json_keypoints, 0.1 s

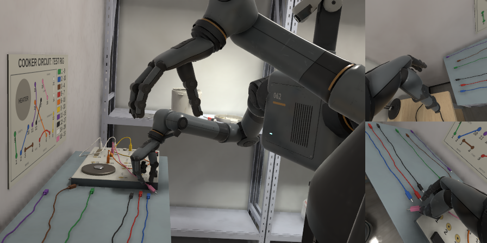R 414 -359 45, -13 14 -98, 98 14 -11, 6, tips 17 30 124, 25 62 125, 6 44 75, -13 40 66. L 547 184 372, 0 0 -100, -100 0 0, 96, tips 17 13 122, 29 -106 123, 6 -107 125, -18 -107 121. Base. Camera 769 811 468, -37 -91 -17, -93 36 8
{"right": {"points": [429.6, -376.0, 163.3, 401.3, -361.1, 46.9, 427.3, -357.5, 44.0], "thumb": [16.8, 30.0, 123.9], "index": [24.9, 62.2, 124.8], "middle": [5.6, 43.7, 74.6], "ring": [-13.1, 40.0, 66.5]}, "left": {"points": [547.2, 183.8, 492.1, 489.1, 183.7, 372.2, 605.1, 183.7, 372.1], "thumb": [16.9, 12.7, 121.9], "index": [29.1, -106.0, 123.5], "middle": [5.6, -106.9, 124.6], "ring": [-18.0, -107.0, 121.0]}, "base": [0.0, 0.0, 0.000]}

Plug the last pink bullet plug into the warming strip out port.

{"right": {"points": [427.5, -373.7, 158.2, 399.2, -358.9, 41.7, 425.4, -355.2, 38.9], "thumb": [16.9, 30.0, 123.9], "index": [24.7, 62.2, 124.8], "middle": [5.6, 43.8, 74.3], "ring": [-13.1, 40.0, 66.6]}, "left": {"points": [547.1, 183.7, 492.2, 489.0, 183.7, 372.2, 605.0, 183.7, 372.1]}}
